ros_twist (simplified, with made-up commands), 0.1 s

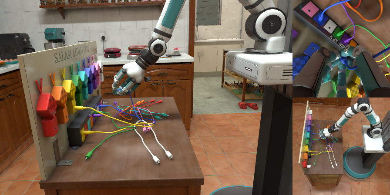R 651 -30 939, 70 1 -71, 14 98 16, 6, tips 0 -9 145, 11 -7 144, 7 12 145, -4 9 145, -8 -1 142. Base. Camera 515 908 1184, 1 -96 -28, -100 0 -4

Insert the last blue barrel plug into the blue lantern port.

twist: {linear: {x: 0.059, y: -0.148, z: 0.010}, angular: {x: -0.96, y: -0.91, z: 0.66}}
gripper: {position: 0.037}
thumb: {thumb_x: 0.000, thumb_y: 0.000, thumb_z: 0.000}
index: {index_x: 0.000, index_y: 0.000, index_z: 0.000}
middle: {middle_x: 0.000, middle_y: 0.000, middle_z: 0.000}
ring: {ring_x: 0.000, ring_y: 0.000, ring_z: 0.000}
little: {little_x: 0.000, little_y: 0.000, little_z: 0.000}
cmd_vel: {linear: {x: 0.000, y: 0.000}, angular: {z: 0.00}}
